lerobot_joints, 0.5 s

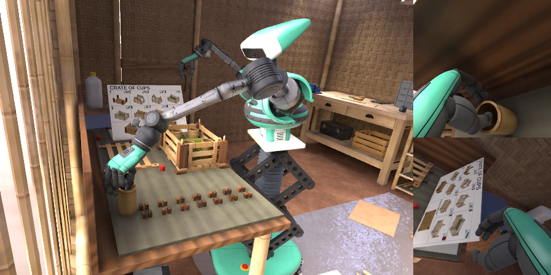R joints 100 102 -58 118 95 -85 18, 388 -423 334, 0 0 -100, 100 1 0, 24, tips 15 27 124, 24 67 125, 6 66 126, -10 40 66, -21 39 60. L joints -49 132 25 76 86 -37 65, 630 465 98, 1 1 -100, -85 -52 -1, 24, tips 15 -27 124, 23 -66 125, 6 -66 126, -10 -40 66, -21 -39 59. Torso joints 241. Base. Camera 507 1180 512, -15 -93 -32, -99 14 8
{"right_j1.pos": 99.9, "right_j2.pos": 101.6, "right_j3.pos": -58.5, "right_j4.pos": 118.0, "right_j5.pos": 94.9, "right_j6.pos": -84.8, "right_j7.pos": 17.8, "right_grip.pos": 25, "right_thumb_x.pos": 14.8, "right_thumb_y.pos": 27.4, "right_thumb_z.pos": 124.5, "right_index_x.pos": 23.7, "right_index_y.pos": 66.5, "right_index_z.pos": 125.5, "right_middle_x.pos": 6.0, "right_middle_y.pos": 66.3, "right_middle_z.pos": 125.5, "right_ring_x.pos": -9.9, "right_ring_y.pos": 39.8, "right_ring_z.pos": 66.4, "right_little_x.pos": -21.5, "right_little_y.pos": 38.9, "right_little_z.pos": 59.8, "left_j1.pos": -49.4, "left_j2.pos": 132.5, "left_j3.pos": 24.8, "left_j4.pos": 75.7, "left_j5.pos": 85.8, "left_j6.pos": -36.7, "left_j7.pos": 64.5, "left_grip.pos": 25, "left_thumb_x.pos": 14.8, "left_thumb_y.pos": -27.4, "left_thumb_z.pos": 124.2, "left_index_x.pos": 23.4, "left_index_y.pos": -66.2, "left_index_z.pos": 124.9, "left_middle_x.pos": 6.3, "left_middle_y.pos": -66.4, "left_middle_z.pos": 125.6, "left_ring_x.pos": -10.1, "left_ring_y.pos": -39.8, "left_ring_z.pos": 66.1, "left_little_x.pos": -21.1, "left_little_y.pos": -38.8, "left_little_z.pos": 59.4, "t1.pos": 241.0, "forward.pos": 0.0, "left.pos": 0.0, "turn_left.pos": 0.0}

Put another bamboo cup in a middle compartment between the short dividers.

{"right_j1.pos": 99.9, "right_j2.pos": 101.6, "right_j3.pos": -58.5, "right_j4.pos": 118.0, "right_j5.pos": 94.9, "right_j6.pos": -84.8, "right_j7.pos": 17.8, "right_grip.pos": 25, "right_thumb_x.pos": 14.8, "right_thumb_y.pos": 27.5, "right_thumb_z.pos": 124.5, "right_index_x.pos": 23.7, "right_index_y.pos": 66.6, "right_index_z.pos": 125.5, "right_middle_x.pos": 6.1, "right_middle_y.pos": 66.3, "right_middle_z.pos": 125.7, "right_ring_x.pos": -10.0, "right_ring_y.pos": 40.3, "right_ring_z.pos": 66.2, "right_little_x.pos": -21.0, "right_little_y.pos": 39.6, "right_little_z.pos": 59.9, "left_j1.pos": -50.3, "left_j2.pos": 132.7, "left_j3.pos": 24.7, "left_j4.pos": 75.5, "left_j5.pos": 85.2, "left_j6.pos": -35.8, "left_j7.pos": 65.5, "left_grip.pos": 14, "left_thumb_x.pos": 15.9, "left_thumb_y.pos": -34.9, "left_thumb_z.pos": 124.2, "left_index_x.pos": 21.4, "left_index_y.pos": -60.2, "left_index_z.pos": 123.9, "left_middle_x.pos": 4.3, "left_middle_y.pos": -61.9, "left_middle_z.pos": 126.1, "left_ring_x.pos": -10.2, "left_ring_y.pos": -39.9, "left_ring_z.pos": 66.5, "left_little_x.pos": -20.7, "left_little_y.pos": -38.8, "left_little_z.pos": 59.5, "t1.pos": 241.0, "forward.pos": 0.0, "left.pos": -0.1, "turn_left.pos": 0.0}
